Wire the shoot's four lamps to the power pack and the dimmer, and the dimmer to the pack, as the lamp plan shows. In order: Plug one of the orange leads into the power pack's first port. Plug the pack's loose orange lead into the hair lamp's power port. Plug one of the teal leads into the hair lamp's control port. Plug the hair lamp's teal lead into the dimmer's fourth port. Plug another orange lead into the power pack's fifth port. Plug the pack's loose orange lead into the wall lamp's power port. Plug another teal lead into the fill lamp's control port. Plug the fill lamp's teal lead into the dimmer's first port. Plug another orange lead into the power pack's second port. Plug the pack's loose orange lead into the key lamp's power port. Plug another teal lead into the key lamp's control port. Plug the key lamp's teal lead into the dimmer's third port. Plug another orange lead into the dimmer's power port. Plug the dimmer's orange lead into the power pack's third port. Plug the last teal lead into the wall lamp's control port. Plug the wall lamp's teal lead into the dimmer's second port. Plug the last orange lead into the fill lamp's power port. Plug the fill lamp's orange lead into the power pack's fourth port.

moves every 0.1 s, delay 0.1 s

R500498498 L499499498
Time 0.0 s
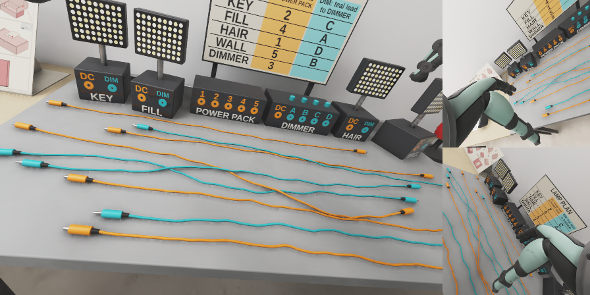C535 R570507305500600500462500592080t513490603i518589604m503590605e622510246 L483501278500600500538500408081t513510603i518411604m503410605e429487229 E475510

Lm500501500
Li498500500m500516499
L500498499i497500500m500537488
R499499499 Li496500500m501547468
Li497500500m502535463
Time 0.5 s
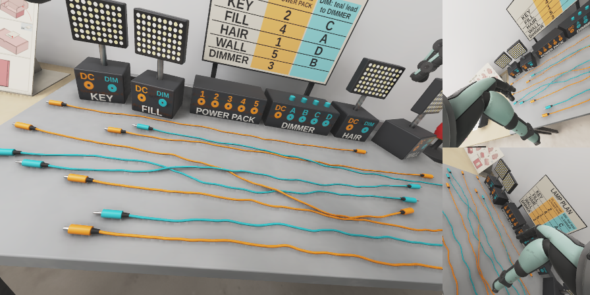C535 R570507305500600500462500592080t513490603i518589604m503590605e622510246 L483501278500600500538500408073t513510603i516411604m503439599e429487229 E475510

Lm501515474
hold
R500498498 Lm500501495
Lm500500496
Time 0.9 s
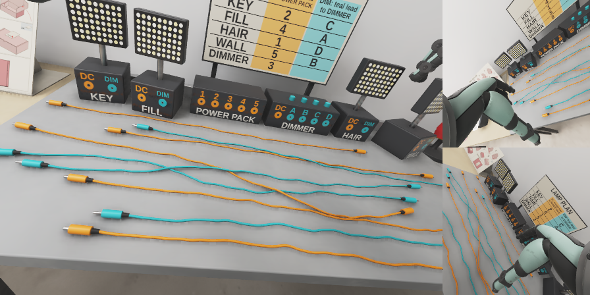C535 R570507305500600500462500592080t513490603i518589604m503590605e622510246 L483501278500600500538500408061t513510603i513412604m505463566e429487229 E475510

Rm500499500
Ri498500500m500484499
Ri496500500m500463488
Ri496500500m501453468
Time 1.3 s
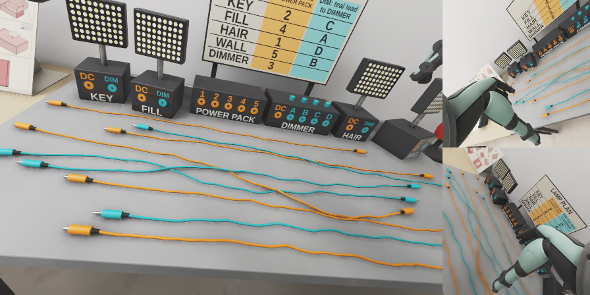C535 R570507305500600500462500592080t513490603i517589604m503579605e622510246 L483501278500600500538500408061t513511603i513412604m505463563e429487229 E475510

Ri497500500m502465463
Rm501485474
Rm501496489
Rm500499495
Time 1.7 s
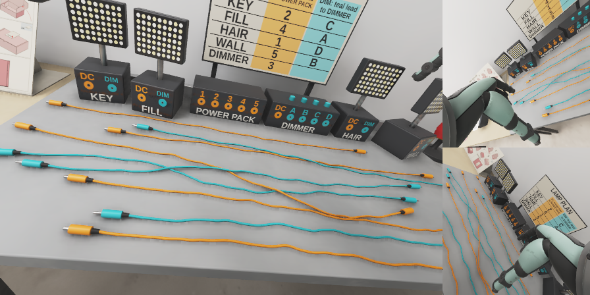C535 R570507305500600500462500592060t513490603i513589604m505537567e622510246 L483501278500600500538500408061t513511603i513412604m505463563e429487229 E475510

Rm500500496 Li500501500
R497500498501497499500t500506501i500495501 L493501495500503501500t500494501i500506501
R492503498502492499500t500509500i500490498 L482505491501508502500t500491500i499510496
R486506498503487498500t500512495i500488493 L468509487501515503500t500488495i500511491
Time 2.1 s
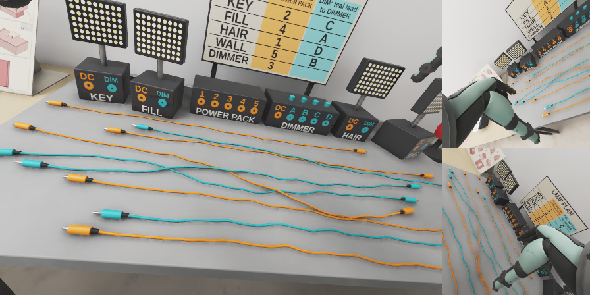C535 R569508305501600501458500591055t513493604i513585605m505537563e622510246 L480501277498600500535501406054t513507604i513417606m505463563e428488229 E475510

R480508498504482497500t500513488i500487486 L456514482500520504500t500487488i500508488
R476510498504477497500t500511487i500489489 L449516479500523506500t500489487i500508489
R475512497505474497500t500511491i500490494 L447517478501525506500t500489491i500510494
R475513497505473496500t501511496i501490499 L447517478500525506500t501489496i501510497e450542474
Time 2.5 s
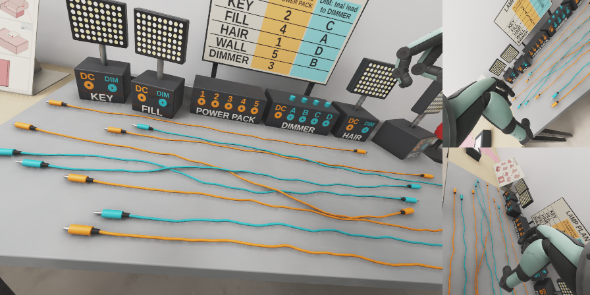C535 R561513305503600507433497574031t513509593i513568592m505537563e623516255 L461508270492600504504504400031t513491593i513431593m505463563e407500225 E475510

R474513497505473496500t501510499i501489500 L447517477500525507500t501490499i501509499e456542469
R474514496505473496500t501509500i501495500 L447517477500525507500t501491500e462546469
R474514496506473496500t500503500i500499500e492512525 L447518477500525507500i501505500e468547467
R476513498505474497500t500501499i501495498m500500498e490511524 L448518479500525506500t499503499i500503499m500500499e475545466
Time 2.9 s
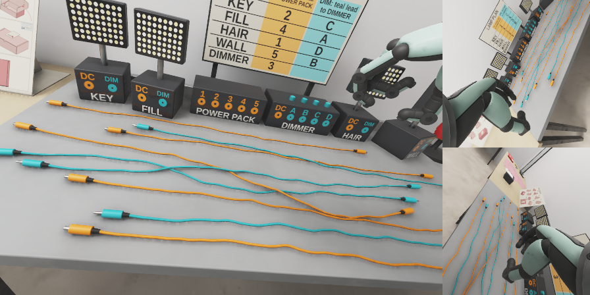C535 R549519304505598518408497540014t514521591i514558592m505537563e622521264 L438516261485598510466505406014t514479591i514441591m505463563e387519212 E475510

R478511498504477497500t500496500i500498500m500500499e488511526 L449516479500524506500t500495497i502510496m500500497e482540467
R483509497504482498500t500501500e488512524 L457514481499520506500t501500500i500501500m501500500e488532474
R488506498503487498500t501506498i501495498e490511519 L468511486499515505500t501498501m500500501
R494503499501492499500t501515495i502487494m500500498e492506513 L482505492499509503500t500499500i500501501m500500501
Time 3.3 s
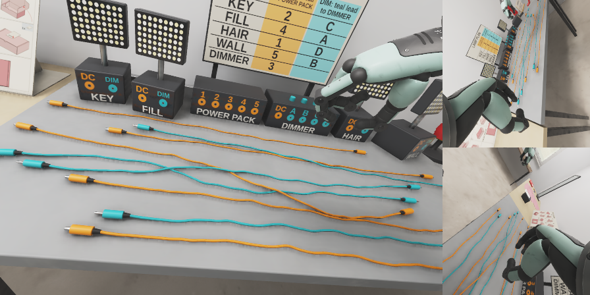C535 R541524304502597525400500509013t514520591i514556591m505537562e618526274 L418524253482597517437502423010t514477590i515447590m505463561e379537198 E475510

R498501499t500501500i500499500m500500501 L493501496t500499500i500499501m500500501
Ri499506503 L499499498
hold
Lt500501500
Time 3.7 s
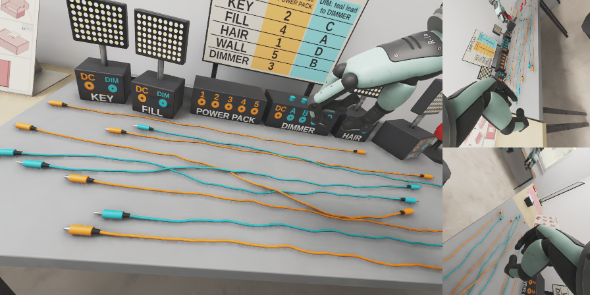C535 R539525304501597526400500504008t514525590i515554591m505536562e616527276 L414525252481597518433500426009t514476590i515445592m505464563e378540195 E475510

Ri500501500
R501498499 L500498499
R501497498
L501497498
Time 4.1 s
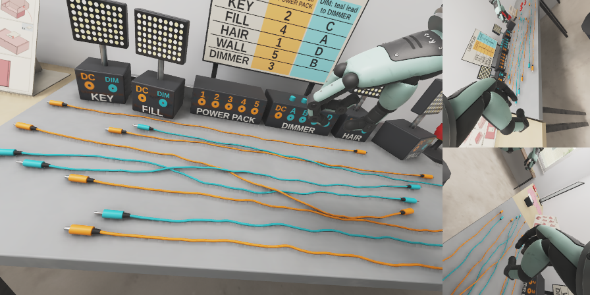C535 R539525304501597526400500504010t514523590i515556592m505536562e616527276 L414525252481597517433500426010t514477590i515445592m505463563e378539195 E475510

hold
hold
hold
R501494498e499498502 L500495498e499492491
R502486497501500500500e500490499 L501486497501500500500e502474472
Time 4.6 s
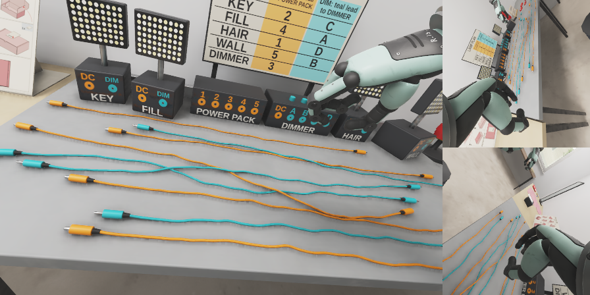C535 R539525304501597526400500504010t514523590i515556592m505536562e616527276 L414525252481597517433500426010t514477590i515445592m505463563e378539195 E475510

R502477495e501480496 L502477495502500501500e505460464
R502471495501500501500e499475497 L502471495e507457471
R501472497e497476500 L501472497e507463483
R500478501e497478500 L500477501e505471490
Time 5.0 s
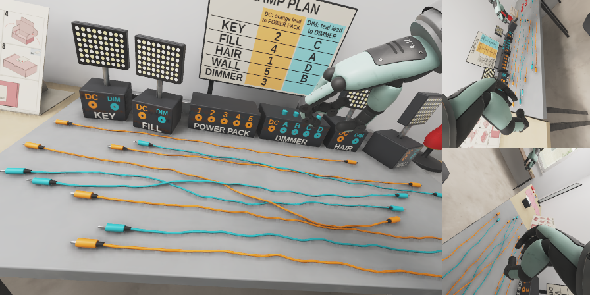C532 R537526308500596527400499503010t514523590i515556592m505536562e614529281 L412526255480596518434500425011t514477590i515445592m505463563e378533186 E475510

R499482502e499480498 L499482502e504476493
R500484501e500481497 L500484501e503479494
R500483500e500480498 L500483500e503479495
R500484500500500499500e500478497 L500484500500500500500e503477494
